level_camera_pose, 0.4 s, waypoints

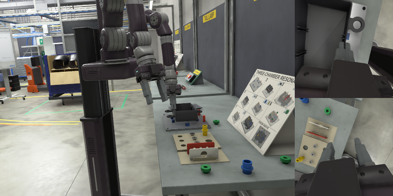R 22 180 809, 20 91 -36, -87 0 -50, 50. L 119 328 1241, 1 89 -45, -100 0 -1, 2. Base. Camera 410, -1 21 98, 100 7 0
R505545452520591464413500450050 L530582560501589455400500499002 B500500500

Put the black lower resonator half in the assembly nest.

R506545452 L530582560501589455400501499000
